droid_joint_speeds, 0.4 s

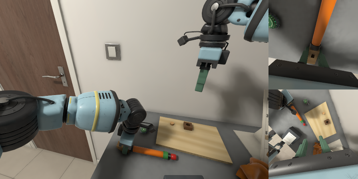R joints 162 28 -115 72 -56 98 159, 565 -219 312, 1 0 -100, 86 -52 1, 40. L joints 129 6 -111 77 98 -81 146, 555 36 14, 4 17 -98, -98 21 0, 28. Torso joints 354. Base. Camera 222 0 465, 90 0 -44, 0 -100 0

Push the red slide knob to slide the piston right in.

[0.00, -0.01, 0.00, -0.02, 0.00, 0.01, -0.02, 0.64, 0.00, 0.00, 0.00, 0.00, 0.00, 0.00, 0.00, 1.00, 0.000, 0.000, 0.000, 0.000]
